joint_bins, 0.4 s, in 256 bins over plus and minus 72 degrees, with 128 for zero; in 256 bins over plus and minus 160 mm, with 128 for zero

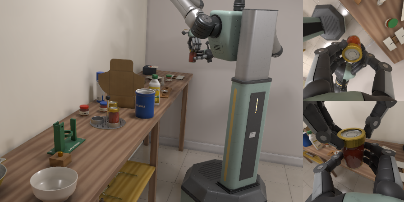R joints 27 58 -52 128 -19 4 143, 453 -6 224, 30 93 -20, 95 -31 0, 47, tips 0 -33 144, 23 31 146, 0 32 147, -23 31 147. L joints 126 11 -112 105 -65 32 -2, 459 1 280, -4 -1 -100, 99 -10 -4, 46, tips 0 29 144, 23 -23 146, 0 -35 147, -23 -27 146. Torso joints 690. Base. Camera -1391 1380 590, 83 -48 -29, -49 -87 4

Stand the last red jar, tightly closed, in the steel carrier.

128 128 128 128 128 128 128 65 128 128 128 128 128 128 128 128 128 128 128 128 136 123 118 129 139 133 52 63 128 128 128 128 128 128 128 128 128 128 128 128 129 128 128 128
